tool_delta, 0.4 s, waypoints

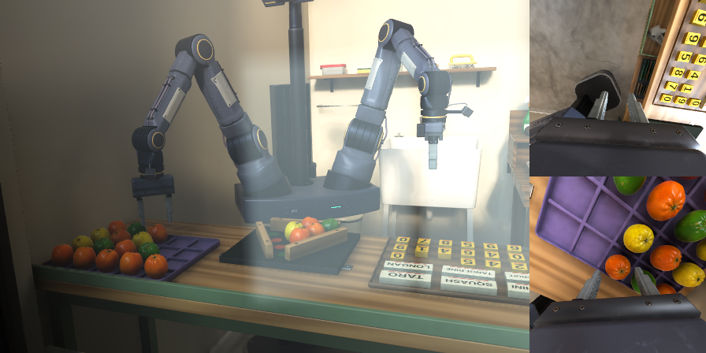R -320 370 1294, 0 100 0, -96 0 -28, 61. L 463 261 1348, 0 100 0, -30 0 -95, 36. Base. Camera 443, -1 20 98, 100 5 0

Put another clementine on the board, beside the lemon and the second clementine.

R500501525500500500496 L500500500 B500500500
